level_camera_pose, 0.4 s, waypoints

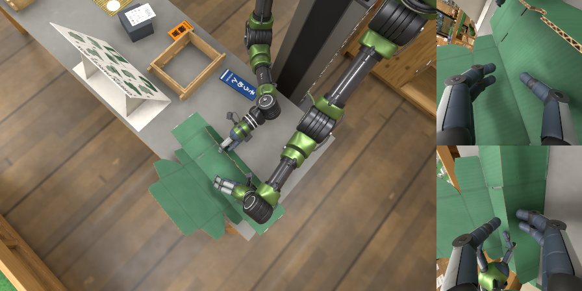R 78 1098 314, -46 81 -36, 64 59 50, 28, tips 0 -23 145, 12 20 146, -12 24 147. L 68 1132 193, -68 53 50, 66 74 12, 40, tips 0 27 145, 12 -31 146, -12 -31 146. Base. Camera 1167, 5 96 28, 100 -5 0
R520775328454581464564559550028t500500500i500500500m500500500 L517783298432553550566574512040t500500500i500500500m500500500 B500500500

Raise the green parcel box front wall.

R525776333500596472579517559025t500502500i500499500m500495499 L518785299432553551567573512068t500528501
